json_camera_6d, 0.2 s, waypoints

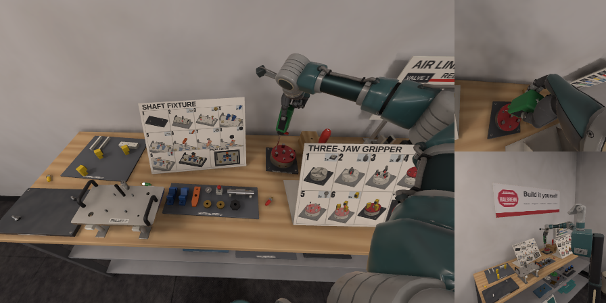R 222 -143 692, 1 68 73, 57 -60 56, 36, tips 13 20 124, 25 70 126, 7 71 126, -10 43 56, -22 42 51. Base. Head -20 47. Camera 664, 0 -68 -73
{"arm": {"position": [0.222, -0.143, 0.692], "rotation": [-0.820, -0.416, 0.394, 0.573, -0.602, 0.556], "gripper": 0.036, "thumb": [0.013, 0.020, 0.124], "index": [0.025, 0.070, 0.126], "middle": [0.007, 0.071, 0.126], "ring": [-0.010, 0.043, 0.056], "little": [-0.022, 0.042, 0.051]}, "base": [0.000, 0.000, 0.000], "head": [-0.349, 0.820]}

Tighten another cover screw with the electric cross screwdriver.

{"arm": {"position": [0.222, -0.144, 0.693], "rotation": [-0.821, -0.415, 0.392, 0.571, -0.603, 0.557], "gripper": 0.020, "thumb": [0.018, 0.060, 0.109], "index": [0.022, 0.051, 0.120], "middle": [0.005, 0.051, 0.117], "ring": [-0.010, 0.043, 0.056], "little": [-0.021, 0.041, 0.051]}, "base": [0.000, 0.000, 0.000], "head": [-0.348, 0.820]}
